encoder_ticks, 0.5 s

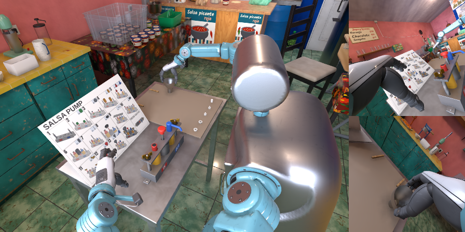R joints 122 68 -120 70 104 -45 -5, 607 -516 90, 0 0 -100, 100 6 0, 67, tips 16 7 124, 22 88 126, 4 88 125. L joints 63 78 -51 120 127 -28 -25, 488 193 176, 15 -62 -77, -64 53 -56, 96, tips 15 12 123, 21 -106 124, 4 -106 125. Torso joints 224. Base. Camera 153 509 730, 30 -71 -63, -93 -36 -3
3441,2816,679,2848,3233,1531,1991,67,16,7,124,22,88,126,4,88,125,2768,2938,1466,3413,3489,1729,1763,96,15,12,123,21,-106,124,4,-106,125,224,0,0,2048

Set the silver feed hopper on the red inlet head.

3521,2820,659,2891,3206,1480,2040,52,16,27,122,21,76,125,4,79,124,2771,2940,1460,3413,3494,1730,1758,96,15,12,123,21,-106,124,4,-106,125,224,0,0,2048
